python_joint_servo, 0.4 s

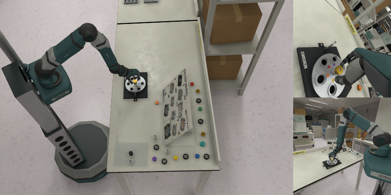R joints 15 53 119 -30 -15, 542 -124 962, 0 -16 -99, 100 -5 0, 23, tips 10 20 123, 15 72 125, 7 44 68. Torso joints 854. Base. Camera 77 -1154 2565, 24 46 -85, 84 -54 -6
arm.servo_j([0.263, 0.918, 2.074, -0.517, -0.264])
arm.gripper.move(0.023)
arm.move_thumb(0.010, 0.020, 0.123)
arm.move_index(0.015, 0.072, 0.125)
arm.move_middle(0.007, 0.044, 0.068)
torso.move(0.854)
base.move(0.000, 0.000, 0.000)

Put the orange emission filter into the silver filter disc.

arm.servo_j([0.315, 0.877, 2.051, -0.454, -0.263])
arm.gripper.move(0.022)
arm.move_thumb(0.015, 0.020, 0.124)
arm.move_index(0.015, 0.073, 0.126)
arm.move_middle(0.006, 0.044, 0.073)
base.move(0.000, 0.000, -0.001)
